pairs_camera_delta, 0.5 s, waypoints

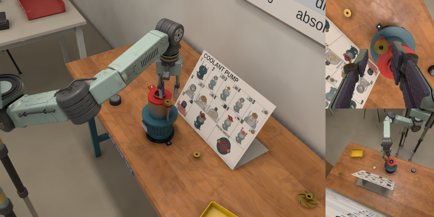R 22 -61 1217, 0 73 68, -99 -11 12, 37. Base. Camera 1809, 0 -73 -68

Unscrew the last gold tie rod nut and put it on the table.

position x=-3 y=+31 z=+30 rotation rx=-0.1 ry=+3.5 rz=+3.9 grip=-20 | base forward=+0 left=+0 turn_left=+0.0
